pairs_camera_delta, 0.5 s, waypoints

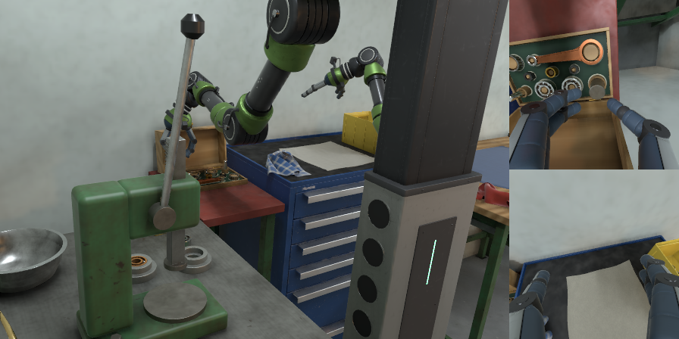R 255 -285 1781, -34 36 87, 91 -9 40, 126, tips 0 -75 146, 12 74 147, -12 74 147. L -256 -57 1602, -2 94 35, -94 9 -32, 36, tips 0 27 145, 12 -26 147, -12 -26 147. Base. Camera 1489, 6 -94 -33

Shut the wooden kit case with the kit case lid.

R: position x=+0 y=+0 z=+0 rotation rx=+0.1 ry=+0.0 rz=+0.0 index index_x=+0 index_y=+0 index_z=+0 middle middle_x=+0 middle_y=+0 middle_z=+0 | L: position x=+39 y=-87 z=-6 rotation rx=+3.2 ry=-6.8 rz=+2.3 grip=+1 thumb thumb_x=+0 thumb_y=+0 thumb_z=+0 index index_x=+0 index_y=+1 index_z=+0 middle middle_x=+0 middle_y=+0 middle_z=+0 | base forward=+0 left=+0 turn_left=+0.0
